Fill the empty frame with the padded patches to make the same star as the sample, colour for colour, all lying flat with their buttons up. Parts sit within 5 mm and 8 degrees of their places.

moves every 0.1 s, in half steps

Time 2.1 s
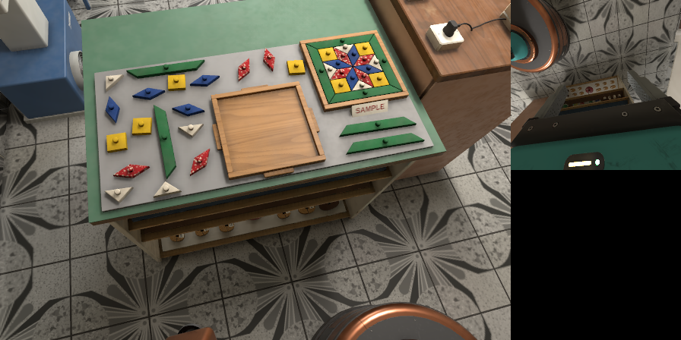C566 R494649213500600500403500476110

R502498499
B502502500
B506509500
B512518500
B519528500
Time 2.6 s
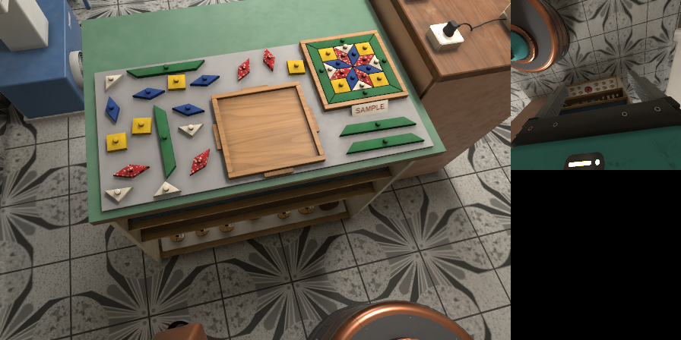C566 R489649214500600500403500477110

B525537500
B530544500
B534550500
B537555500
B539558500
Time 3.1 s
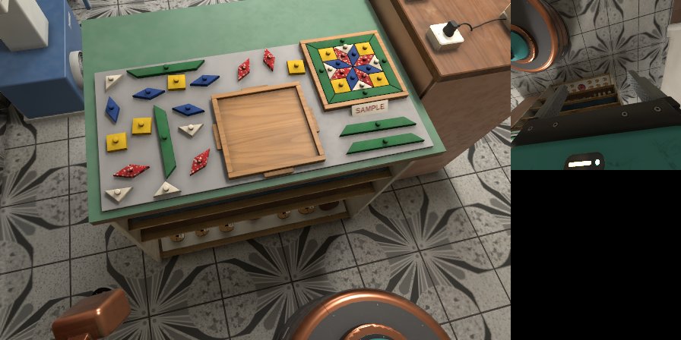C566 R461649225500600500403500477110

B540560499
B541560499
B540558500
B537555500
B534550500
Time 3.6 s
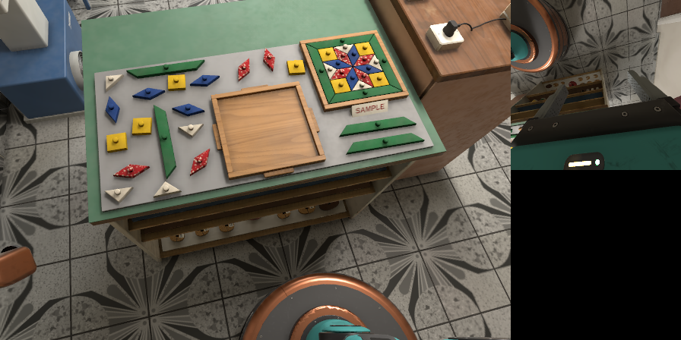C566 R428649237500600500403500477110

B530544500
B525536500
B519528500
B512519500
B506509500
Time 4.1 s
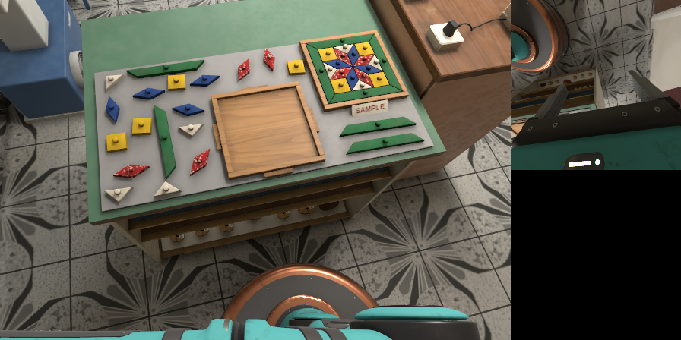C566 R411649244500600500403500477110

hold
hold
hold
hold
R507504512500498500460
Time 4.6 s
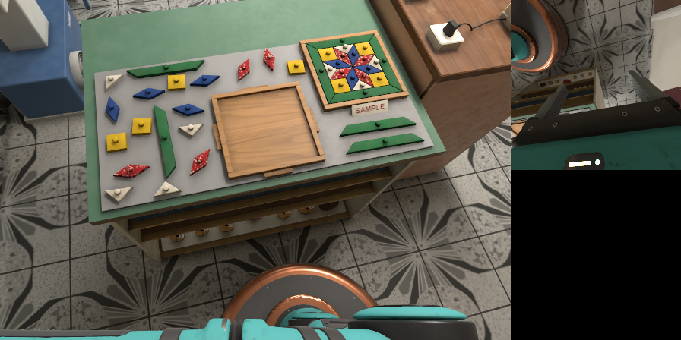C566 R411649244500600500403500477110

R513508530500496500460
R525520560500490500460
R532530586502482500460
R540542614502476501469
R547550632502472501500
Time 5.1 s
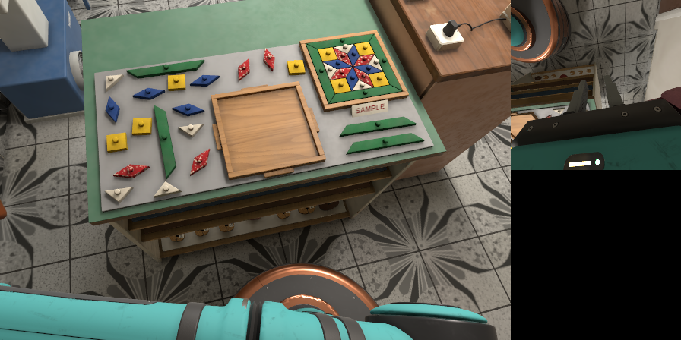C566 R416654259500600500406500467030

R550554643500470500500
R551554648500468500500
R552554648502468501500
R552554650502468501500
R552552651502468501500
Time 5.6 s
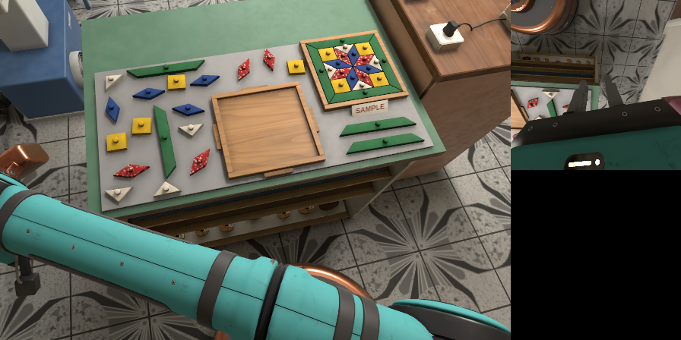C566 R426666288500600499415500447030

R553552653502468501500
R553550652503468499500
R552550652503468500500
R553548652503468500500
R553546652502468501500
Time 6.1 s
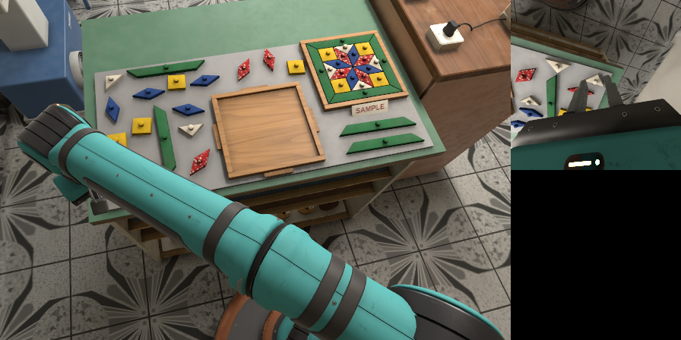C566 R436676319500600499429499430030

R556546653503468500500
R554546653503468500500
R555544654503468500500
R551544651503470500500
R547538639503472500500
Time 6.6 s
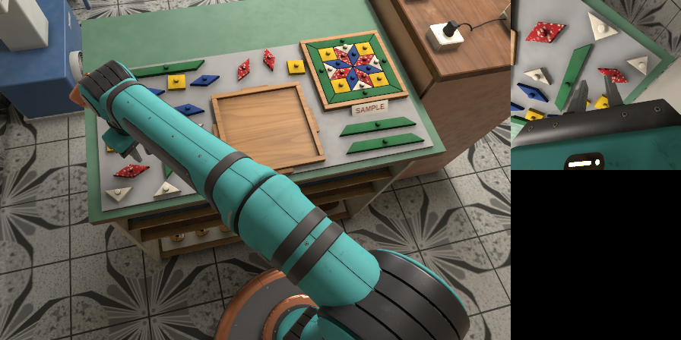C566 R446686350500600499446499416030

R541532619502476499500
R531522589502482499500
R523512561502488499500
R513504534
hold
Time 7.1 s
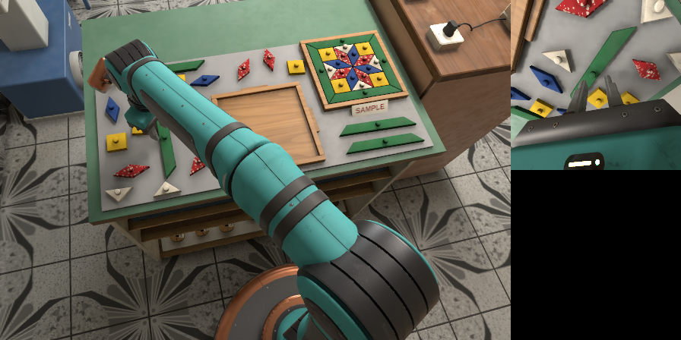C566 R451690365500600500455500411030

hold
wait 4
R503496496
R503494496
hold
hold
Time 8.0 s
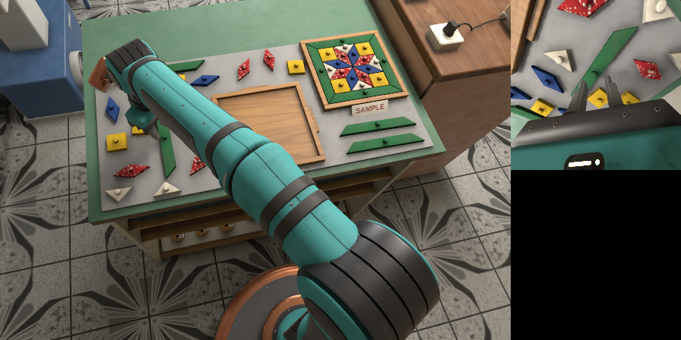C566 R452690365500600500455500411030

hold
hold
R505524502
R506546504
R506558504
R505546502
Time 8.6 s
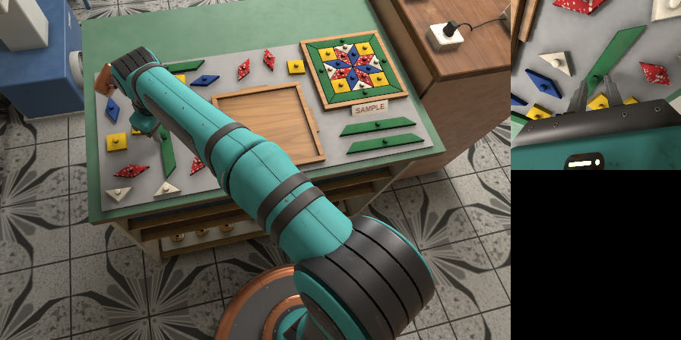C566 R452696366500600500455500411030

R504528500
R504514498
R502504499
hold
hold
R502498499500498500469
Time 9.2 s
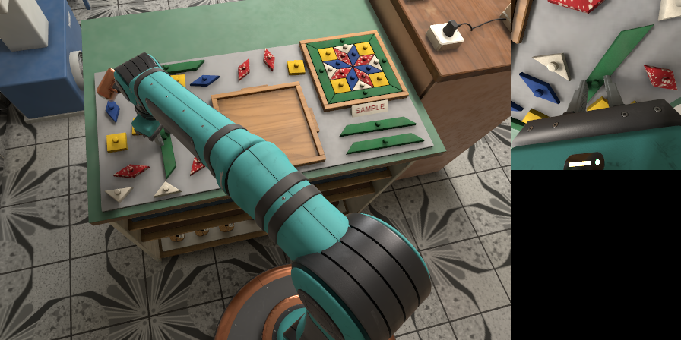C566 R452699366500600500455500411030

hold
hold
hold
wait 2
R502468499
R504442498
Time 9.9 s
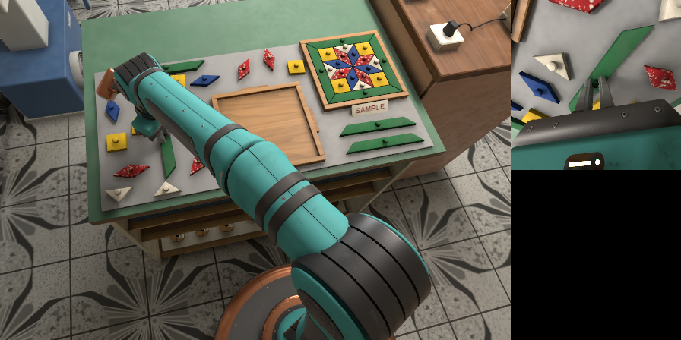C566 R452699366501600500456500410012

R516424501
R535430503501502502500
R571448508
R605466514
R631480516500502500500
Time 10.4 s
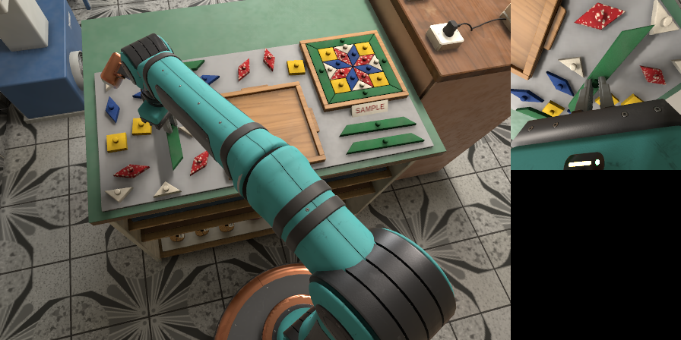C566 R461687367500600500455500411012

R641490519499504498500
R643498518
R640506519
R625516516500502500500
R608522514
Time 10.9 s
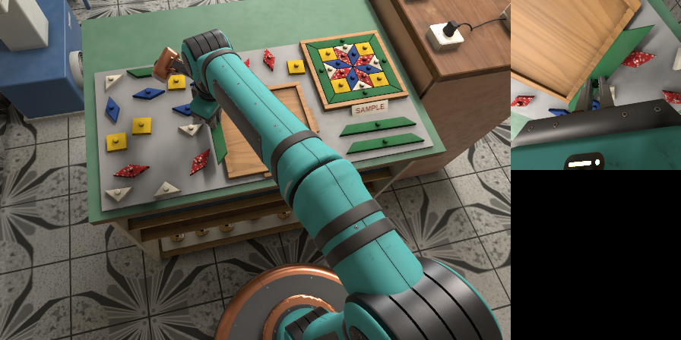C566 R488687371499600500454499411012

R580524510
R555518505501502497500
R529510503
hold
hold
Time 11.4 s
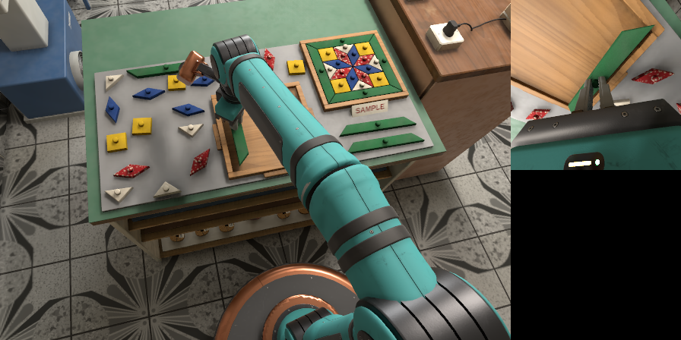C566 R499691372500600500453500412012

hold
hold
R488502495
R475508491500498500500
R472514490
R480520492
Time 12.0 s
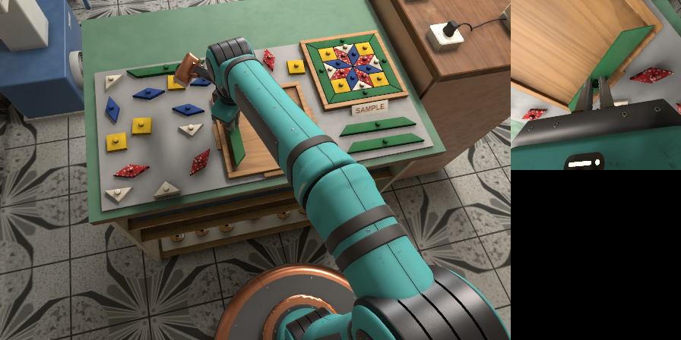C566 R496692372500600500453500412012

R491524496
R496528497
R499526498
R502520499
R502512499
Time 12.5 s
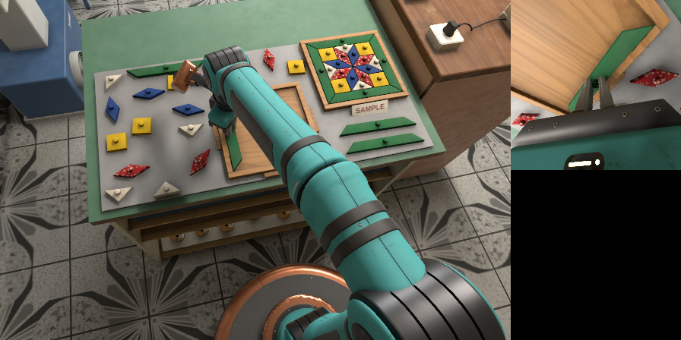C566 R495697371500600500453500412012

hold
hold
R501502497501500502512
hold
hold
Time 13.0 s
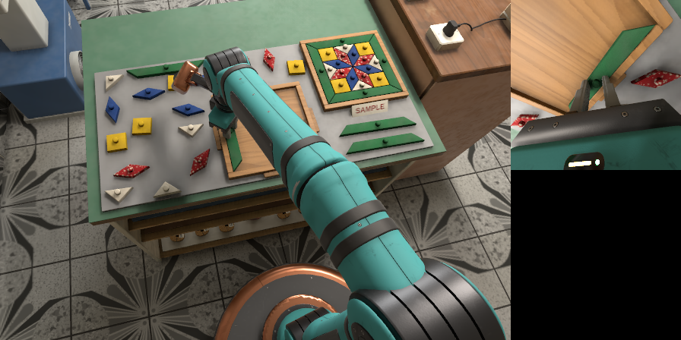C566 R495698371500600500453500412024

R501500497500500500500
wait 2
R502478499
R498456501500502500507
R484446517500506500500
R465452537500514500500
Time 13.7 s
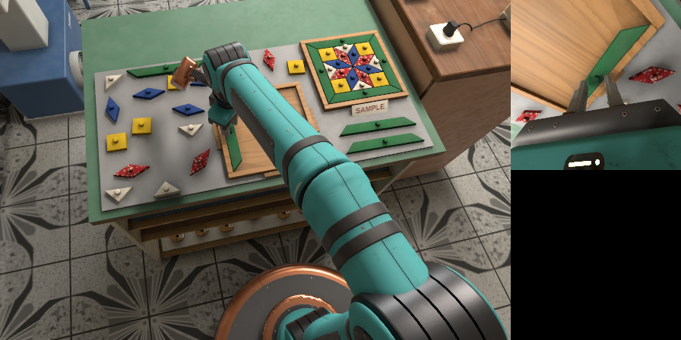C566 R495693372500600500453500412031

R436470571500528500500
R411482596500542500500
R394490614500552500500
R389496621500556500500
R388498623500558500500
